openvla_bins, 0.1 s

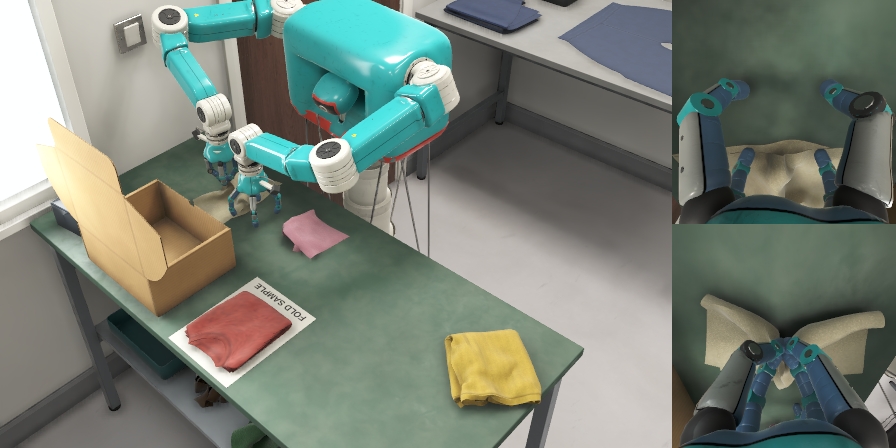R -297 -120 2025, 3 76 65, 100 -7 4, 0, tips 0 -4 123, 4 0 124, 0 6 122, -10 0 124. L -206 -35 1978, 5 78 62, 3 62 -79, 95, tips 0 52 123, 50 0 123, 0 -57 123, -59 0 122. Base. Camera 1257, -3 -76 -64

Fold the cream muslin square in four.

128 128 128 128 128 128 0 128 128 128 128 128 128 128 128 128 128 128 128 128 129 127 128 128 128 229 128 128 128 128 128 128 128 128 128 132 128 129 128 128 128
